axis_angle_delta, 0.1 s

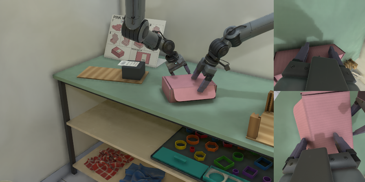R 323 -34 85, 15 38 -91, 96 17 23, 93. L 466 20 53, 7 -46 -88, 14 -87 47, 68. Base. Camera -987 218 686, 90 3 -44, 3 -100 -2

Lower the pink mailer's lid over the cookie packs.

right position: 0.0 0.0 -1.3; rotation: 0.16 -0.99 -0.05 9.6; gripper: 9.4
left position: -0.1 0.2 0.0; rotation: 0.77 -0.60 0.22 0.1
base: 0.0 0.0 0.0
